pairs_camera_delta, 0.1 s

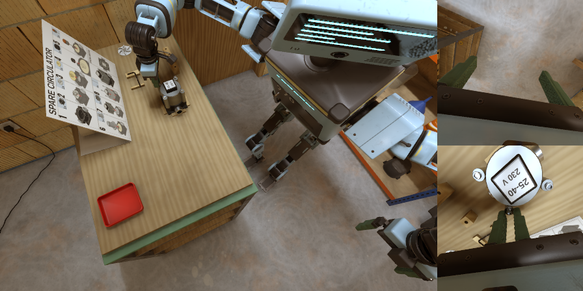R -238 -244 867, -2 42 91, 4 91 -41, 14. L 404 255 562, -3 42 91, 59 74 -32, 110. Base. Camera 838, 3 -41 -91

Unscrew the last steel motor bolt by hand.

R: position x=+0 y=-2 z=+0 rotation rx=-0.8 ry=+12.2 rz=+26.8 | L: position x=+0 y=+0 z=+0 | base forward=+0 left=+0 turn_left=+0.0
